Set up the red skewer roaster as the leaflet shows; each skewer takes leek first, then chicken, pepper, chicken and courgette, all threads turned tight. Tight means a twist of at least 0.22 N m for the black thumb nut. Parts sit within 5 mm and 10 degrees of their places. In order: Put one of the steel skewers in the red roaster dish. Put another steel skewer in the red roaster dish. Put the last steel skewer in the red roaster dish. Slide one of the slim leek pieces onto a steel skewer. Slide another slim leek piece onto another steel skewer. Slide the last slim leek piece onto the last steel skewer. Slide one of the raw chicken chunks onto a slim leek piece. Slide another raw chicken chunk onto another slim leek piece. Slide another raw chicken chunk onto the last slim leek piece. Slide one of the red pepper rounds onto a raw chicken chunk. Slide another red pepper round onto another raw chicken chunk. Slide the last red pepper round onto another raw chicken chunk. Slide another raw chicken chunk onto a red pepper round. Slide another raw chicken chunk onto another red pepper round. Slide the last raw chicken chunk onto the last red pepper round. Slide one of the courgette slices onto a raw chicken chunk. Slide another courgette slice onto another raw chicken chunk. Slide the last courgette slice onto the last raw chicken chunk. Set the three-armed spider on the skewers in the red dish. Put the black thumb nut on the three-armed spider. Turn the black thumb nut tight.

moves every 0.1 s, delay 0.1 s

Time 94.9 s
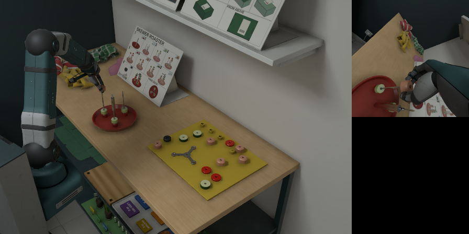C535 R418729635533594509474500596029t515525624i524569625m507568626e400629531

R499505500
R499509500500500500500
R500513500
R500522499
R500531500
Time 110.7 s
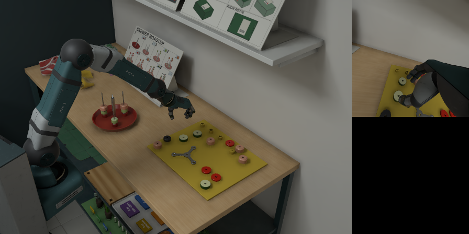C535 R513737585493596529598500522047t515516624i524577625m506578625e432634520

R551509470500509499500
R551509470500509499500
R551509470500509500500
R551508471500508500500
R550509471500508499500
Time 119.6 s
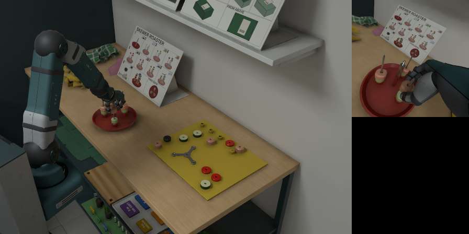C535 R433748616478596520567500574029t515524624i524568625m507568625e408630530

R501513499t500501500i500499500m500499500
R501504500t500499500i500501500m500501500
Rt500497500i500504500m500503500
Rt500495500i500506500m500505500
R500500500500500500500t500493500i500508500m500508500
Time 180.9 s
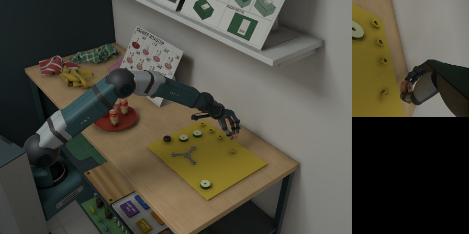C535 R562747575541588476552499585029t515524624i525567625m507568625e458659526

R449489521500493501500t501507499
R449489521500493501500
R448489522500492501500
R448489522500492501500
R448490522500492501500
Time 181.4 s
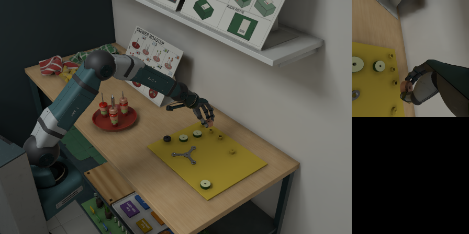C535 R533740587544588482540499592028t515524624i524567625m507568625e440642527

R448489522500491501500
R448489522499491500500
R447489522500490500500
R448489522500491501500
R448489522500490501500
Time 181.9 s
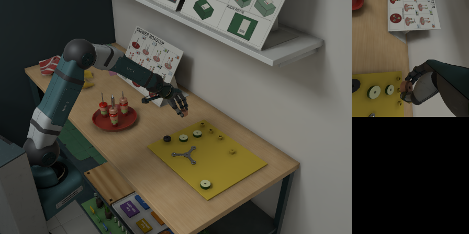C535 R506734598547588489524499597028t515524624i524567625m507568625e425633526

R448489523500490501500
R447489523500490501500
R447489522500489501500
R447489522500489500500
R447490523500489501500
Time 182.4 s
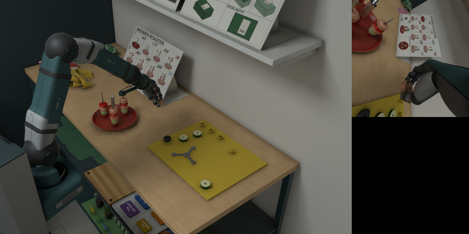C535 R479728609548588497506500600028t515524624i524567625m507568625e414628523

R447490523500489501500
R447492522500489501500
R446493522500488500500
R445496523500488500500
R445498523500488501500
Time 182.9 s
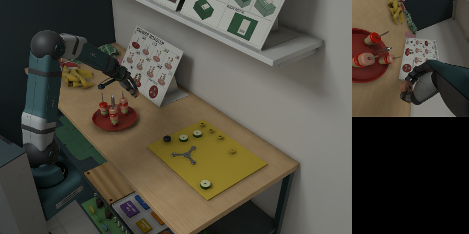C535 R456724619547588506488500599028t515524624i524567625m507568625e407627522

R445500523500488501500
R445500522500488501500
R447503521500489501500
R452506519500490501500
R464511514500493500500
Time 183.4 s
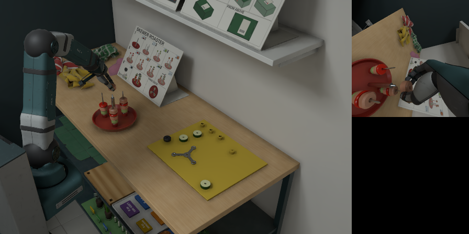C535 R429724630545588515467500595028t515524624i524567625m507568625e401627525

R477514509501495500500
R488510504
hold
hold
hold
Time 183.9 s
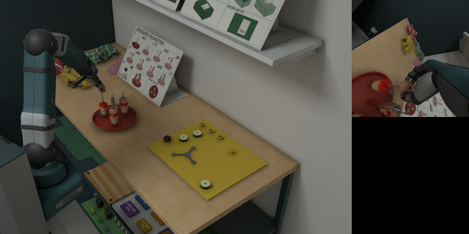C535 R418729635543588519460500592028t515524624i524567625m507568625e400629529

R499503500
R498506500
R498509500
R499513499
R500522499
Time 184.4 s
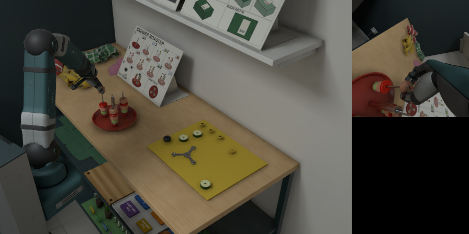C535 R417731635543588519460500592028t515524624i524567625m507568625e400629530

R500531500
R500532501500500500500
R500526500t500505499i499497500m500498500
R500514499t500502500i500499500m500499500
R500505499t500499500i500501500m500501500
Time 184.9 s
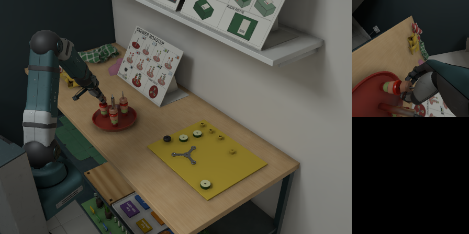C535 R417746634543588519460500592029t515524624i524568626m507568625e401634539

Rt500497500i500503500m500503500
Rt500495500i500505500m500505500
Rt500492500i500509500m500508500
Rt500495500i500507500
hold
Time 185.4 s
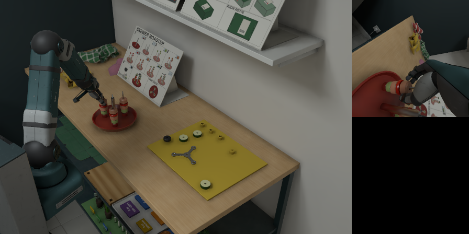C535 R417746634543588519460500592043t515517625i524575626m507575625e401634539

hold
hold
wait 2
R500487500
R501472500
R502458498500501500500
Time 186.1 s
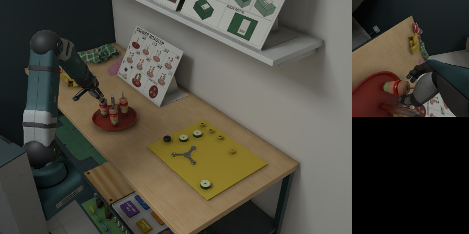C535 R417743635543588519460500592046t515517625i524578626m507578625e401633538

R507454494500502501500
R519462486499507503500
R531477477499511504500t500499500
R539491471500514505500
R541500468500515505500
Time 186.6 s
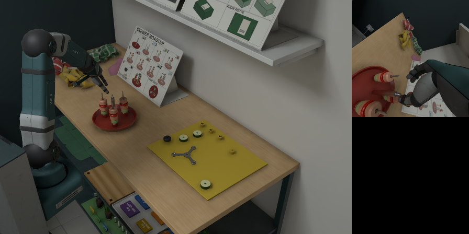C535 R428725625541590513474498596047t515516625i524578626m507578625e401626522

R542503468500516505500
R543504468500517505500m500501500
R544504467500517505500
R544505465500517505500
R542506464500517504500
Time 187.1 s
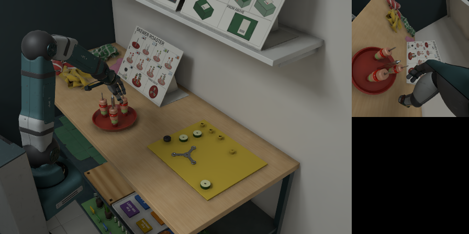C535 R449727608534594502504496600048t515516625i524578626m507578625e404624515

R541507463500517504500
R540508461501517504500
R540509461501518504500
R540509460501518504500
R539509460501518504500
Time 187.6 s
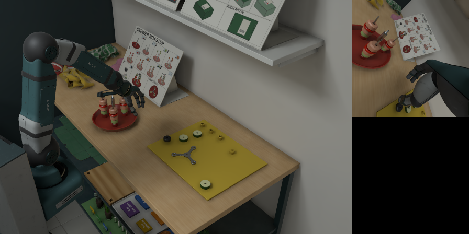C535 R468731589525597495535496594048t515516625i524578626m507578625e407624511

R539509459501518503500
R539509459502518503500
R539509459502518503500
R539509459502518503500
R539509458502518503500
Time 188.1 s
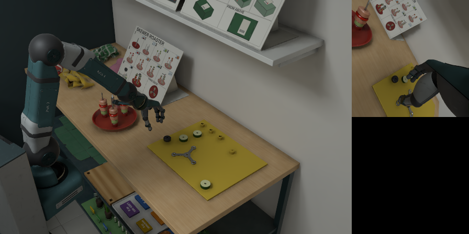C535 R484736571517598492560496580048t515516625i524578626m507578625e411624509

R539509458502518503500
R539509458502518503500
R539509458502518503500
R538509458503517502500
R538509458503517502500
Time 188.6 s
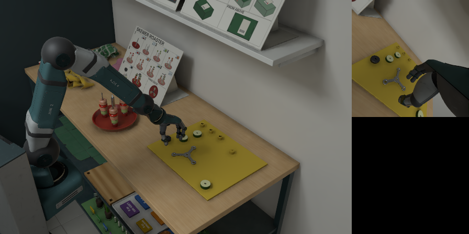C535 R503740551508599492583498556048t515516625i524578626m507578625e419626508

R538509457503517502500
R538509457503516502500
R538509457503516502500
R537510458503515502500
R534516461503514501500
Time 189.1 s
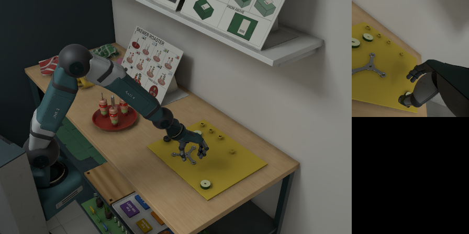C535 R522745530502600497596499529048t515516625i524578626m507578625e431630505

R530521466503512501500
R520525476502508500500
R510525487
R503516494500501499500
hold
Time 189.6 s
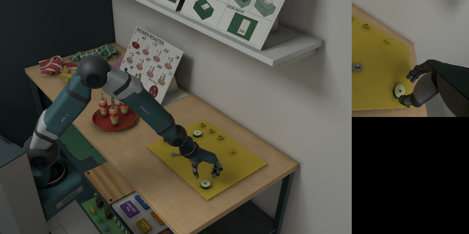C535 R532756519500600500599500514048t515516625i524578626m507578625e445638502

R500501499500500500500
hold
R501502500
R501510500
R501520499
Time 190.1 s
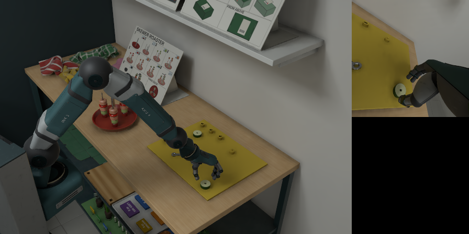C535 R532758518500600500599500514048t515516625i524578626m507578625e446639502

R501524499
R500520500
R499511500
hold
R500500500
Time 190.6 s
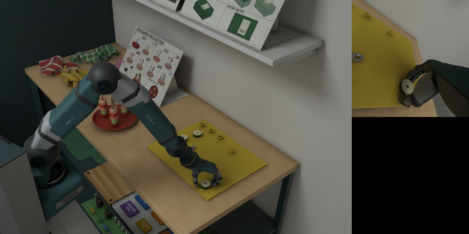C535 R532766518500600500599500514048t515516625i524578626m507578625e451644503

Rt500506500i500494500m500495500
hold
Ri500494500m500495500
Rt500505500i500493500m500495500
Rt500505500i500493500m500495500
Rt500499500i499499500m500495500
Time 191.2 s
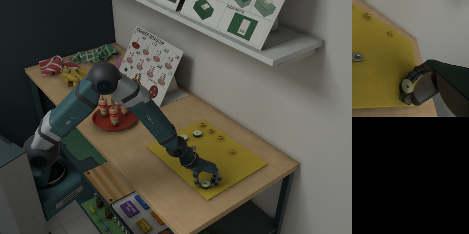C535 R532766518500600500599500514036t515521625i524571626m507572625e451644503

Ri499500499m500495500
Rt501506499i499494499m500499500
Rt501510498m500500499
Rt501509499
Rt500507499
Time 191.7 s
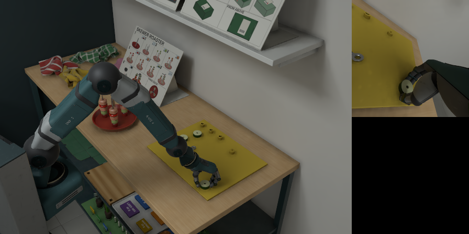C535 R532766518500600500599500514033t515521625i524569626m507569625e451644503

hold
hold
R500492500
R500481501
R496467504500499500500
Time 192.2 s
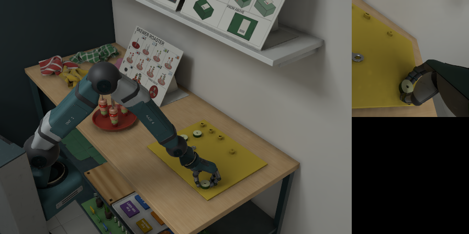C535 R532764518500600500599500514033t514522625i524569626m507569625e449642503

R490460510500497500500t502507499
R479463522500494500500m499498500
R470473534500492500500i499494499
R464482541500490500500
R462487543500489501500t501508499
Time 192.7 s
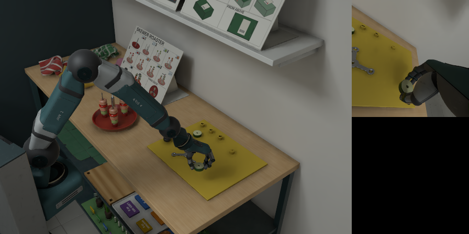C535 R523747529501600500597499523032t515522625i524569626m506569625e433631505

R460488545500488501500i499494498
R460488546500488501500
R460489546500488501500
R460489546500487501500
R460489546500487500500
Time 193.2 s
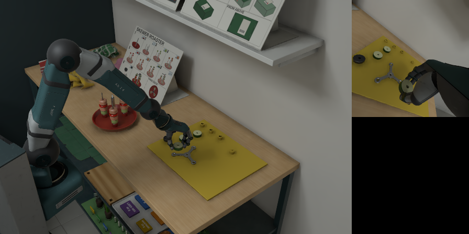C535 R505741548500600500591500541032t515522625i524569626m506569625e422627507

R459489546501486500500
R459489547501486501500
R459489547500486501500
R459488547500486501500t500507499
R458488547501486501500
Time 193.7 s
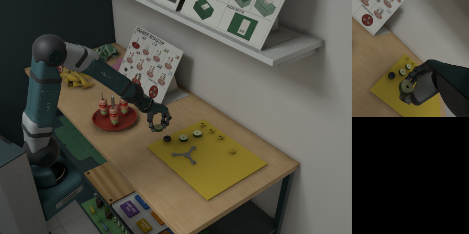C535 R483735573501600499576500565032t515522625i524569626m506569625e411624509

R458488547501486500500
R458489546501486500500
R458489547500486501500
R458489547500487501500
R457490546501487501500
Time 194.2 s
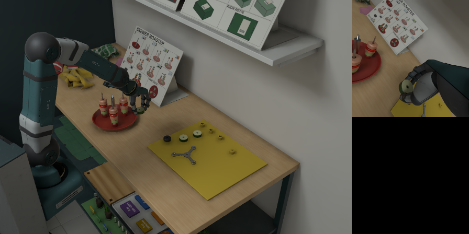C535 R462728596500600499558500582032t514522625i524569626m506569625e407624513

R455492545501487500500
R454495543500487500500
R453497542500487501500
R451499541501488501500
R451501540501488501500
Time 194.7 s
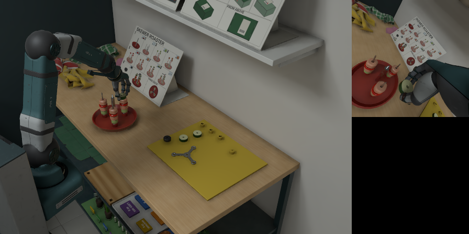C535 R443725615500600499539500592032t514522625i524568626m506569625e405625519

R452503538501489500500
R456506535500490500500
R467511526500493500500
R479515517501496500500
R489511508501498500500
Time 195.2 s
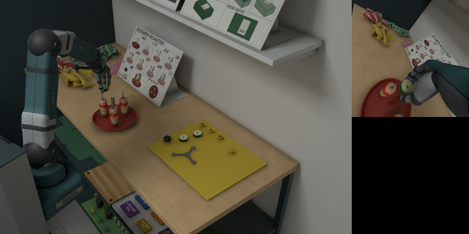C535 R422727633500600499521501598032t514522625i524568626m506569625e402629530

hold
hold
hold
R499503501
R498506501
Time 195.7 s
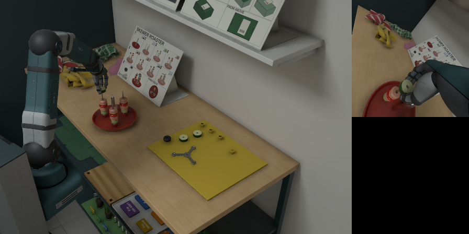C535 R419730635500600500520500598032t514522625i524568626m506569625e402630533

R499509500
R500512500
R500515500
R500518500
R500517500
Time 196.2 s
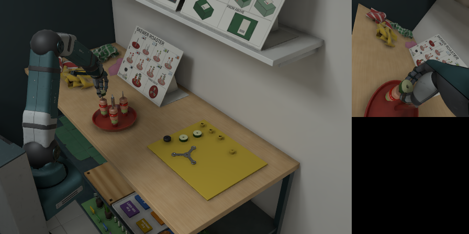C535 R418735635500600500520500598032t514522625i524568626m506569625e402632535

R500513500t500505499i499495499
R500507500t500502500i500498500m500499500
Rt500499500i500501500m500501500
Rt500497500i500503500m500504500
Rt500495500i500505500m500506500
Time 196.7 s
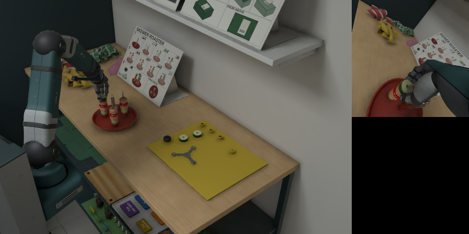C535 R418741635500600500520500598034t514520625i524569626m506569625e403634538

R500500500t501493500i500510500m500508500
Rt501496500i500507500
R500500500500500500500t501499500
hold
hold
hold
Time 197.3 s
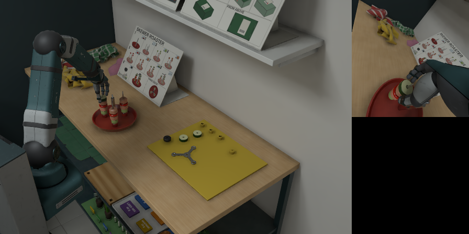C535 R418741635500600500520500598049t515515625i524579626m506578625e403634538

hold
R500487500
R502474499
R509464496500502500500
R519462493500504500500
R534474488500506499500
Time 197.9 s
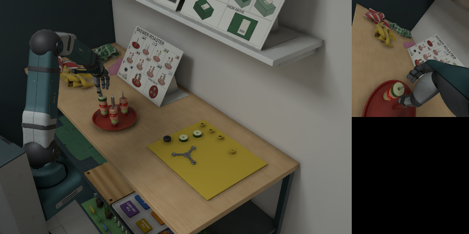C535 R421730634500600500521500598049t515515625i524579626m506578625e403631533

R546489484499508499500
R552500482499509499500
R553503482500509499500
R554505481500509498500
R554505481499509498500
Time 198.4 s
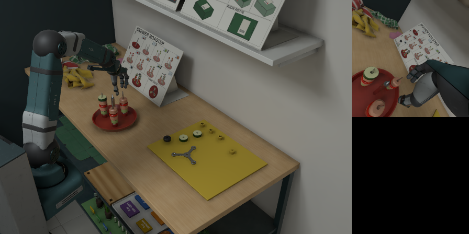C535 R447726625502600500537499593049t515515625i524579626m506578625e408629527

R554507481499509499500
R554509481499509499500
R553512482499508498500
R553513482500508498500
R552515482500508498500
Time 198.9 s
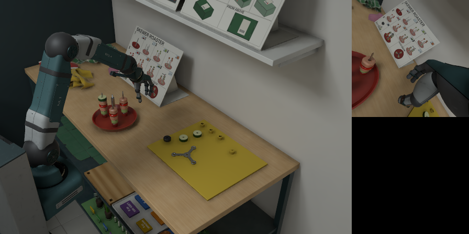C535 R471731617504600498550500587049t515515625i524579626m506578625e416631528

R552515482499507498500
R552515483499506498500
R551515483499506498500
R551515482499506498500
R551515482499506498500
